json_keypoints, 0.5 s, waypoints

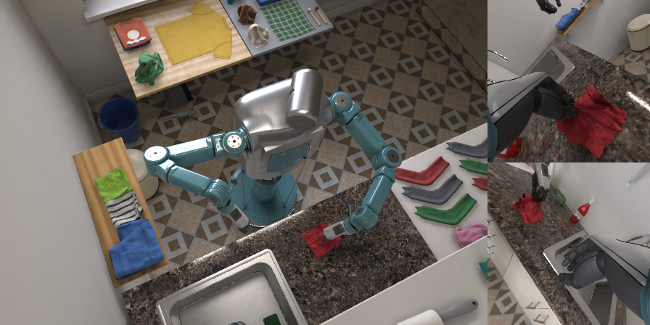R 340 -331 1112, 0 0 -100, 94 35 0, 15, tips 15 32 124, 21 62 125, 4 62 125. L 508 2 1006, 0 0 -100, 1 100 0, 0, tips 14 -38 125, 21 -52 126, 3 -49 124. Base. Camera 661 -498 2539, -36 18 -92, 40 92 3
{"right": {"points": [340.5, -331.7, 1232.4, 323.6, -337.3, 1112.4, 356.5, -325.1, 1112.3], "thumb": [14.8, 31.7, 124.2], "index": [20.9, 62.0, 125.0], "middle": [4.0, 61.6, 125.1]}, "left": {"points": [507.8, 1.9, 1125.6, 508.0, 12.1, 1005.6, 507.9, -7.9, 1005.6], "thumb": [14.3, -38.1, 125.4], "index": [20.8, -51.7, 126.0], "middle": [3.4, -48.9, 124.4]}, "base": [0.0, 0.0, 0.000]}

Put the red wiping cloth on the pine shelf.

{"right": {"points": [340.6, -331.6, 1232.2, 323.8, -337.2, 1112.3, 356.5, -325.1, 1112.2], "thumb": [15.1, 32.1, 124.3], "index": [20.9, 61.2, 125.2], "middle": [4.1, 61.7, 125.1]}, "left": {"points": [508.4, 8.1, 1172.9, 508.5, 18.3, 1052.9, 508.3, -1.7, 1052.9], "thumb": [18.5, -69.3, 111.7], "index": [18.8, -31.9, 116.5], "middle": [4.4, -41.7, 120.1]}}
